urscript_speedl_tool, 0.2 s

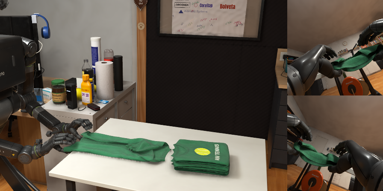R -341 719 1379, 96 29 4, 29 -95 -10, 57, tips 15 10 125, 21 83 126, 4 81 125, -12 81 122, -27 82 109. L -300 717 1503, 74 29 -61, -29 95 10, 56, tips 15 -10 124, 21 -80 125, 4 -82 125, -13 -81 122, -28 -82 109. Base. Camera 1531, 0 32 95, 100 0 0

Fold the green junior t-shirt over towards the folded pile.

speedl(in_tool([0.006, 0.015, -0.024, 0.00, 0.00, 0.00]), a=5) # right
rq_move(134) # right
set_thumb([0.000, 0.019, 0.000]) # right
set_index([0.000, -0.016, 0.000]) # right
set_middle([0.000, -0.016, 0.000]) # right
set_ring([-0.001, -0.014, 0.000]) # right
set_little([0.000, -0.010, 0.000]) # right
speedl(in_tool([0.007, -0.006, -0.018, 0.00, 0.00, 0.00]), a=5) # left
rq_move(129) # left
set_thumb([0.000, -0.006, 0.000]) # left
set_index([0.000, 0.013, 0.000]) # left
set_middle([0.000, 0.016, 0.000]) # left
set_ring([0.000, 0.013, 0.000]) # left
set_little([0.000, 0.009, 0.000]) # left
set_base([0.000, 0.000, 0.00])
